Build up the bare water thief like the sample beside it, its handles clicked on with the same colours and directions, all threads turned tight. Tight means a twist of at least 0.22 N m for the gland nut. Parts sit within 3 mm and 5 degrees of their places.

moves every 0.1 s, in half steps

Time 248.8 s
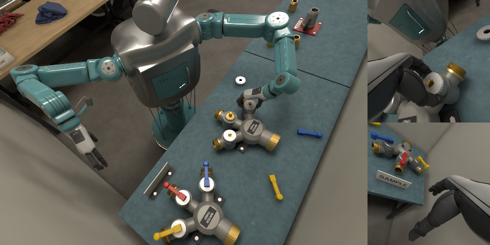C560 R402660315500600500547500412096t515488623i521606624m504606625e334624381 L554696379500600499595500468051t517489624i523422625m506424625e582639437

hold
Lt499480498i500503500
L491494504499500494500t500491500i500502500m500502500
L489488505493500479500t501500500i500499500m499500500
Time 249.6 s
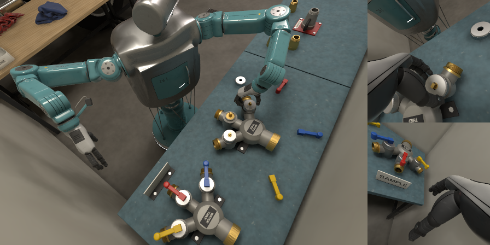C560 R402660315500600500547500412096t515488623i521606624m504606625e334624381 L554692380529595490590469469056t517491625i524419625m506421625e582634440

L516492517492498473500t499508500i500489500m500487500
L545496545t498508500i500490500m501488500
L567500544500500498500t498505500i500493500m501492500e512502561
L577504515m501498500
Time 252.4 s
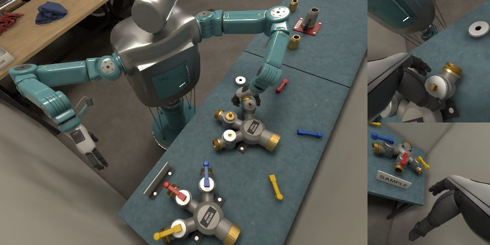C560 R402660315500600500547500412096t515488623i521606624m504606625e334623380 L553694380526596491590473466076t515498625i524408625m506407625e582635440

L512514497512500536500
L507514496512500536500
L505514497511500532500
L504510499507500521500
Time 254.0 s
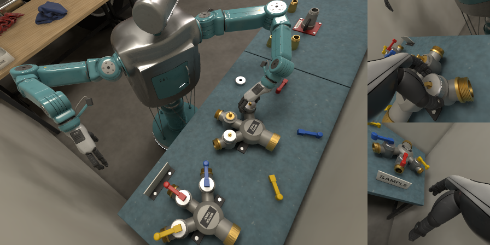C560 R402660315500600500547500412096t515488623i521606624m504606625e334624380 L554697380500600501587499549066t515494624i524414625m506414625e585639458

L500500500500404500500t500499500i500499500m500499500
L500498500498410500500i500498500m500498500
L500498498498414500500
L500500500500416500500
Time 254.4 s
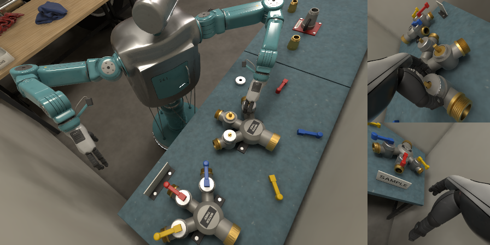C560 R402660315500600500547500412096t515488623i521606624m504606625e334624380 L554697380500600501531499595064t515493624i524413625m506414625e585639469

L502502500500414500500
L504500499500410500500
L504498499498408500500
L502498500498404500500e502488438
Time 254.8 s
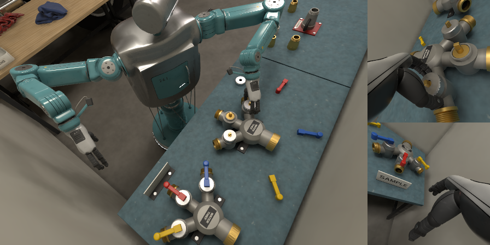C560 R402660315500600500547500412096t515488623i521606624m504606625e334624380 L555697380500600501468499595065t515493624i524413625m506413625e585640467

L502500500500396500500
L502500500500392498500
L500500500500392498500e485488380
L500500502502394498500
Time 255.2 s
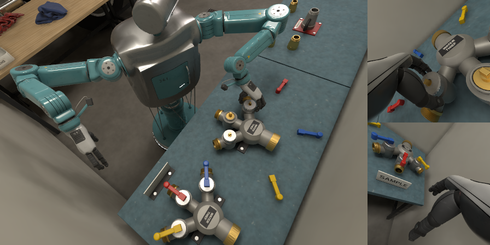C560 R402660315500600500547500412096t515488623i521606624m504606625e334624380 L555697380500600500411500546065t515493624i524413625m506413625e584637447

L500500502502394500500e465474391
L498502502502394500500e457446403
L500500502502394500500e450432415
L500498502502404500500e452436435
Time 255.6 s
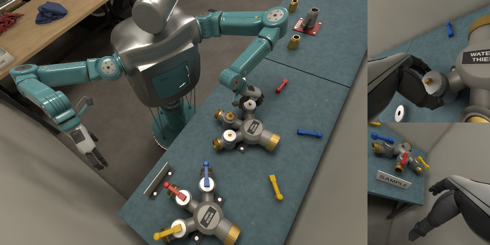C560 R402660315500600500547500412096t515488623i521606624m504606625e334624380 L555697381500600501402500482065t515493624i524413625m506413625e576628427

L500498500500418498500e466460457
L498500500500430498500e467466464
Re500498500 L498500500500448500500e465456473
L500498500500474500500
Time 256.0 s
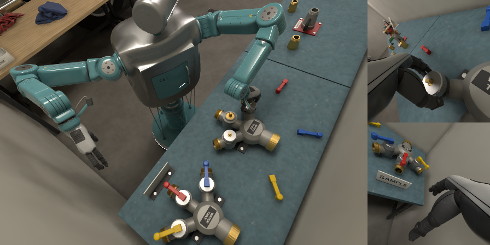C560 R402660315500600500547500412096t515488623i521606624m504606625e334624380 L555697381500600500425501434065t515493624i524413625m506413625e568619419

hold
hold
hold
L498500498500504500500t500497500i500502500m500503500
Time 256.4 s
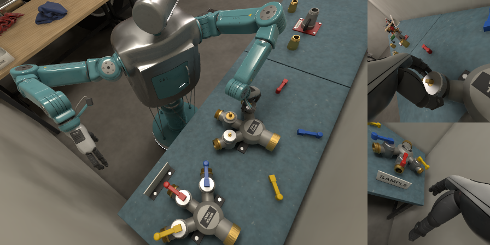C560 R402660315500600500547500412096t515488623i521606624m504606625e334624380 L555696381500600501425501433065t515493624i524413625m506413625e568618418

L500500498500506500500t500495500i500505500m500505500
L500500500500506500500t500495500m500505500
L500500500500506500500t500495500i500505500m500505500
L500500500500506500500t500496500i500505500m500505500
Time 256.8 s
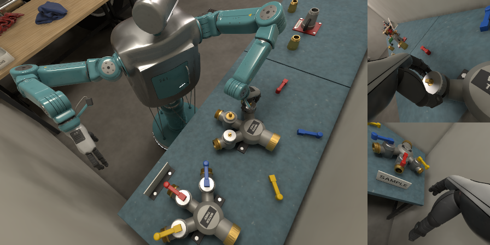C560 R402660315500600500547500412096t515488623i521606624m504606625e334624380 L555696381500600501423501437054t515488624i524418626m506420625e568617419

L500500500500506500500t500501500i500501500m500505500
L500500500500506500500t500501500m501500500
L500500500500510500500t500493500i500503500m500502500
L500500498500538500500t501486499i500507500m500505499e505490513
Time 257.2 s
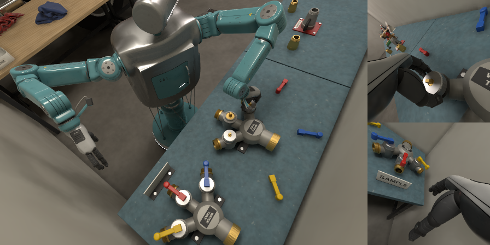C560 R402660315500600500547500412096t515488623i521606624m504606625e334624380 L555696381500600501420501440054t515488624i524419626m507421625e568617419

L502500498500570502500t501482498i499509499m500508498
L502500498500594502500i499510499m500509498e520482545
L502502498498606500500t501483498i499511499m500510498e537504563
L499502496498610500500e551532581
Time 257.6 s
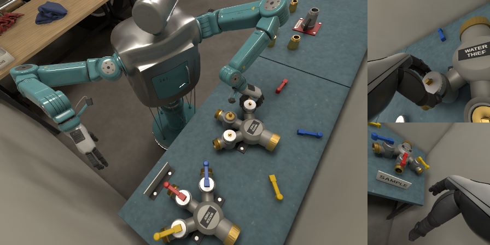C560 R402660315500600500547500412096t515488623i521606624m504606625e334624380 L555697381500600501400500508051t514486624i523419626m506421625e572615428

L499502494500610502500e560554601
L497500495500612502500t503483498
L495500495498612502500e541558624
L495502495498612502500
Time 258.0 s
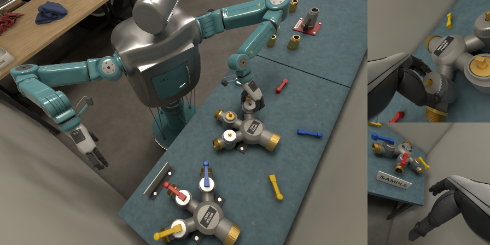C560 R403660315500600500547500412096t515488623i521606624m504606625e334624380 L555697380500600501436499577051t512486624i523420626m506421625e583626451

L495502497498610502500t506483498
L493502497500602502500
L491502498500592502500
L491502498501586504500
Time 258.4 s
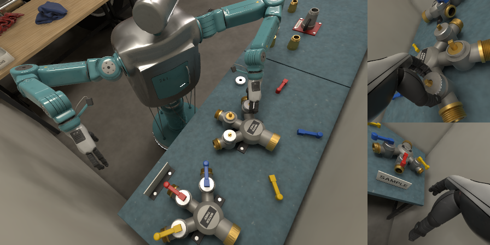C560 R403660315500600500547500412096t515488623i521606624m504606625e334624380 L555697380502600501502499600051t512487625i523420626m506422625e584633468

L492502500501580504500t507482497
L492502500501576504500e502514491
Re502506498 L492502500503580503500e505526478
L490500500503586503500e506530464
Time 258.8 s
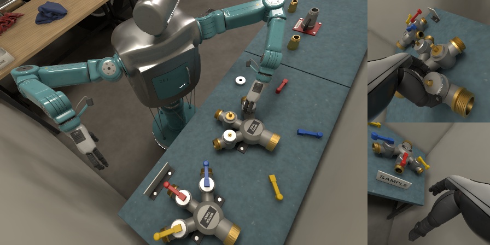C560 R403660315500600500547500412096t515488623i521606624m504606625e334625380 L555697379502600500556499583051t514488624i523421626m506423625e585636468

L488500503503592503500e505522450
L489502505503602503500
L489502505503608503500
L489500507503612503500i500507499m500506498
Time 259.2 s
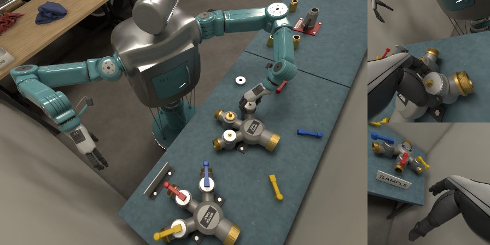C560 R403660315500600500547500412096t515488623i521606624m504606625e334624380 L555697379501600499597499524051t515489624i523422626m506424625e585640454

L491500506502606502500e485498407
L491500506504584501500
L493500506504558501500
L495500505504530501500
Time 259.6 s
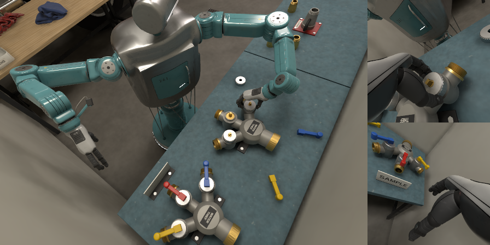C560 R402660315500600500547500412096t515488623i521606624m504606625e334624380 L554697379500600499596499471051t516489624i523422625m506425625e582640439

hold
L495500507502502502500
hold
L500500500500500500500
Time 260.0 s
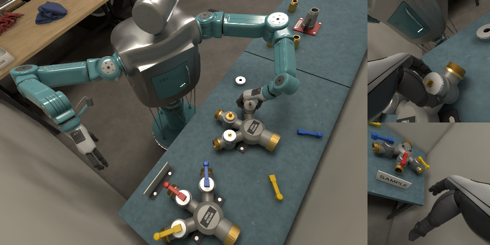C560 R403660315500600500547500412096t515488623i521606624m504606625e334624380 L554697379501600499595499468051t516489624i523422625m506425625e582640437

hold
L498500502t501479497m500505499
hold
hold
L500500500500500500500
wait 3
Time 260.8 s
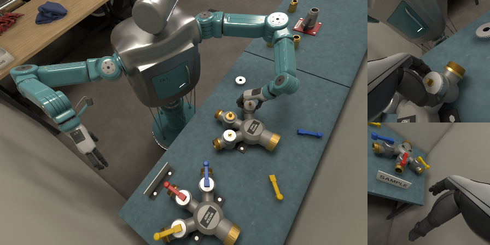C560 R402660315500600500547500412096t515488623i521606624m504606625e334624380 L555697379501600498595499468051t516488624i524421625m506423625e582640437

L497500505502496502500t500487499i499505500m500504500
L494500508504492501500t500497500i500501500m500501500
L494500508504490501500t501500500i500499500m500499500
L495500505502484502500t502500500i500498500m500498500
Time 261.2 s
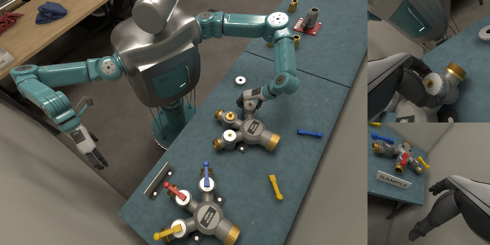C560 R403660315500600500547500412096t515488623i521606624m504606625e334624380 L554697380500600500596500471053t514490624i523421625m506424625e582640438

L497500503500458500500t502500500i500497500m500497500
L498500500500430500500t502500500i500496500m500497500
L500500500500408500500t502503500i500493500m500492500e515498583
L500500500500398500500t502502500i500495500
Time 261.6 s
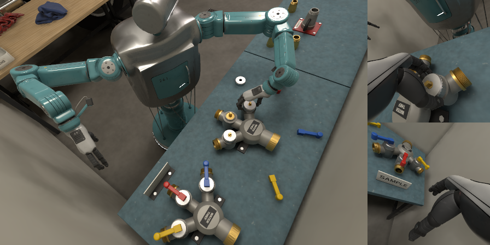C560 R402660315500600500547500412096t515488623i521606624m504606625e334624380 L554697380501600501599499516061t515494624i523416625m506419625e584640449

L500498498500394500500t501501500
L502498498498396500500t500499500m501498500e500492582
L502498500498404500500t499499500
L500498500498410502500t499499500
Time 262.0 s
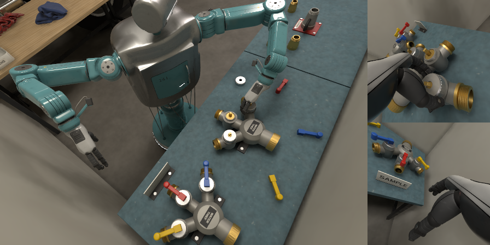C560 R402660315500600500547500412096t515488623i521606624m504606625e334623380 L554697380501600501562499578065t516494624i523414625m506414625e585639466

L500502500498414502500m500499500
L502500500500416500500
L502500502500416500500
L502498500500410500500
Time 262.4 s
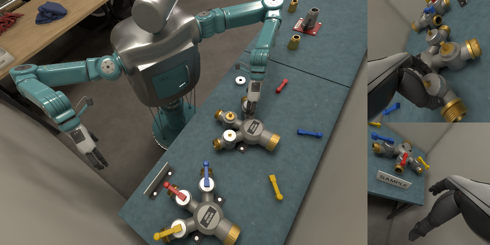C560 R402660315500600500547500412096t515488623i521606624m504606625e334623380 L554697380500600501506499600065t515494624i523414625m506413625e584639470

L502500498500406500500
L503498497498400498500e502490428
L502500500498396498500
L502500500500394498500
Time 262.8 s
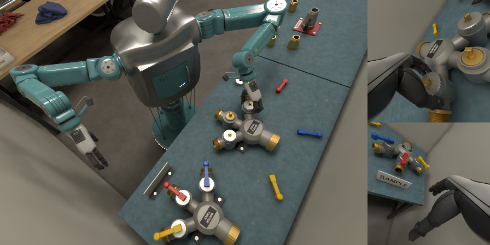C560 R402660315500600500547500412096t515488623i521606624m504606625e334624380 L555697380500600501448499585065t515494624i523414625m506413625e585638457

L502500502500394500500e484488387
L500500502500394500500
L500500502502394500500e466472395
L498500502502394500500e455446402
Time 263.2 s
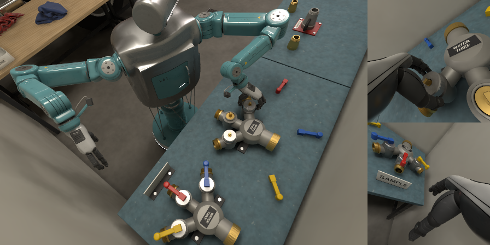C560 R402660315500600500547500412096t515488623i521606624m504606625e334624380 L555697380499600500401499517065t515494624i523414625m506413625e581635435

L498498502502396498500e450428417
L498498502502410500500e455442438
L500498500500430500500e466464459
L500500500500442500500e480484474
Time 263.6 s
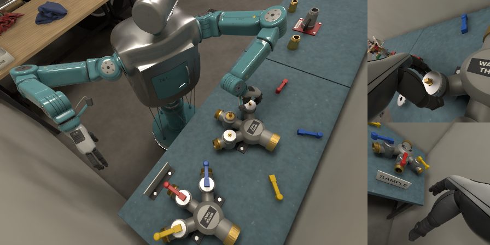C560 R402660315500600500547500412096t515488623i521606624m504606625e334624380 L555697381500600500411500454065t515494624i523414625m506413625e572624422

Re500500500 L498500500500450500500e467458473
L500500500500466500500e466452479
hold
hold
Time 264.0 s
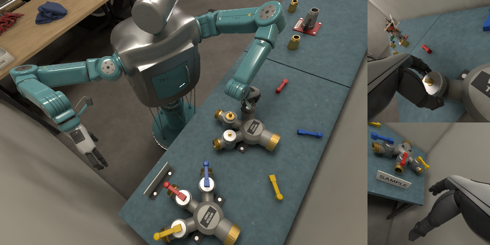C560 R402660315500600500547500412096t515488623i521606624m504606625e334624380 L555697381500600500426500433065t515494624i523414625m506413625e567617418

hold
hold
L498500500500502500500t500494500i500505500m500505500
L500500500500504500500
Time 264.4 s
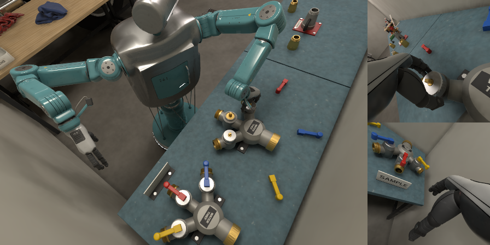C560 R402660315500600500547500412096t515488623i521606624m504606625e334624380 L555697381500600500425500434064t515493624i523414625m506414625e567617418

L500500500500506500500t500494500i500505500m500505500
L500500500500506500500t500495500i500505500m500505500
L500500500500506500500t500496500i500505500m500505500
L500500500500506500500t500501500i501500500m500505500
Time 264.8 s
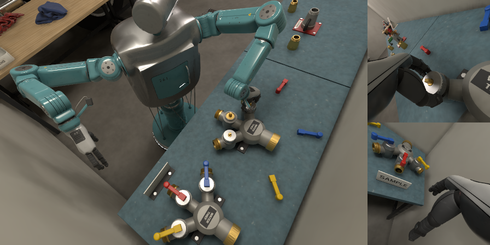C560 R402660315500600500547500412096t515488623i521606624m504606625e334624380 L555697381500600500423500437053t516488624i523419625m506420625e567617418

L500500500500506500500t500497500i500501500m500501500
L500500500500512500500t500490499i500504499m500503499
L500500498500540500500t500483498i499508499m500506498
L502500498500570500500t500482498i499509499m500507498e510486524
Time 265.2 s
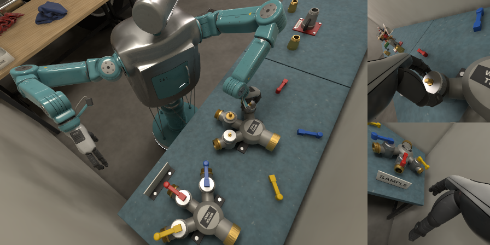C560 R402660315500600500547500412096t515488623i521606624m504606625e334624380 L555697381500600500418500443052t516487624i524419625m506421625e568616420

L502500498500594502500t500482497i499510499m500509498e524494544
L502502498500606502500e541512564
L501500496500610500500e554534582
L499500496498610500500t502483498e556548600
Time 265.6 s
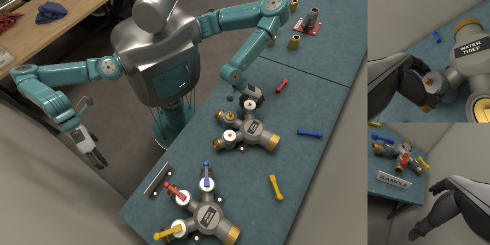C560 R402660315500600500547500412096t515488623i521606624m504606625e334624380 L555697381500600501402500518050t514485624i523419625m506421625e575618432

L497500495498610502500e553558617
L497500495498610502500
L495502495500612502500t505483498e524558622
L495502495500610500500
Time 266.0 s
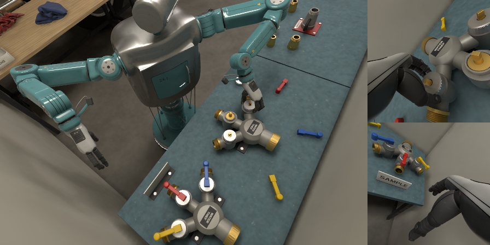C560 R403660315500600500547500412096t515488623i521606624m504606625e334624380 L555697380500600501444499583050t512486624i523420625m506421625e584629457

L493502497498602502500
L493502497501592504500
L491502498501586504500
L491502498501582504500t507482497
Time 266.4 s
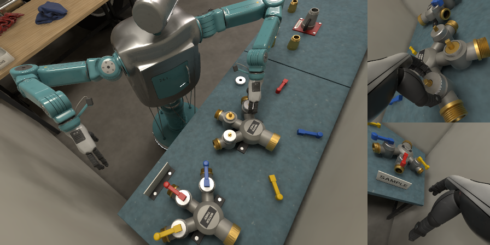C560 R403660315500600500547500412096t515488623i521606624m504606625e334624380 L555697380501600501509499600050t512487624i523421625m506422625e584634469

L492502500501580504500e502510489
L492502500500582502500e503524479
L490500500501588504500e506528462
L488500503503590503500
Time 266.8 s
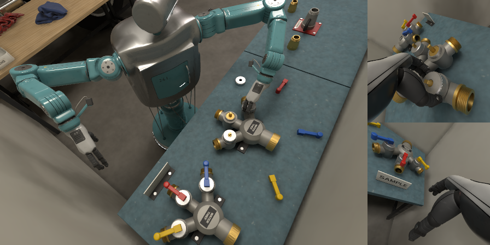C560 R403660315500600500547500412096t515488623i521606624m504606625e334624380 L555697379502600500564499577050t515487624i523421625m506423625e585638465

L488500503503582503500
L488500503503572503500
L489500505503568503500m500506499
L489500505503568503500
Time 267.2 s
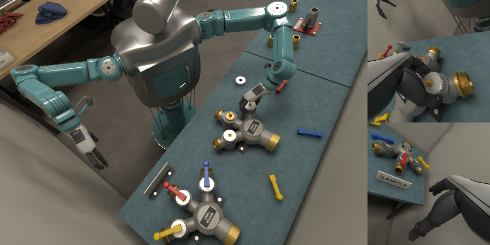C560 R403660315500600500547500412096t515488623i521606624m504606625e334624380 L555697379501600499595499533051t515488624i523422625m506423625e585639454

L491500506504568501500e491500434
L491500506504568501500e488492437
L491500506504568501500
L493500506503560503500
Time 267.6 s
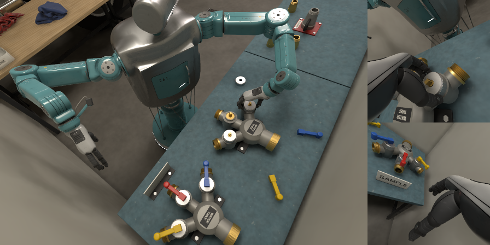C560 R402660315500600500547500412096t515488623i521606624m504606625e334624380 L554697379501600499599499484050t517489624i523422625m505424625e583639441

L493500506502536502500t501480497i500506499m501504499
L494500508504514501500
Lt498480497
hold
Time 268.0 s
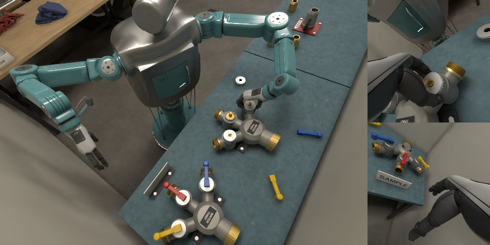C560 R403660315500600500547500412096t515488623i521606624m504606625e334624380 L554698379501600499595499469051t518489624i523422625m506425625e582639437

L498500500500500500500
Lt497479497i500506500
L498500502
hold
